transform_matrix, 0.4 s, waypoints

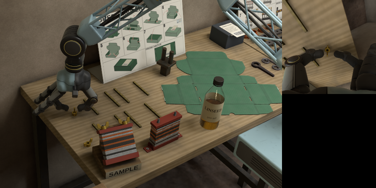R 693 482 24, 1 2 -100, 49 87 3, 28, tips 0 -27 158, 30 124 158, 0 25 160, -30 125 157. Base. Camera -395 1070 1030, 62 -51 -60, -58 -81 8
matrix: -0.872 0.488 0.013 0.693 0.489 0.872 0.023 0.482 -0.001 0.026 -1.000 0.024; gripper: 0.028; thumb: 0.000 -0.027 0.158; index: 0.030 0.124 0.158; middle: 0.000 0.025 0.160; ring: -0.030 0.125 0.157
base: 0.000 0.000 0.000

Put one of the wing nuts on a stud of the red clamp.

matrix: -0.873 0.488 0.013 0.692 0.488 0.872 0.022 0.482 -0.001 0.026 -1.000 0.008; gripper: 0.016; thumb: 0.000 -0.022 0.158; index: 0.030 0.125 0.157; middle: 0.000 0.018 0.160; ring: -0.030 0.126 0.156
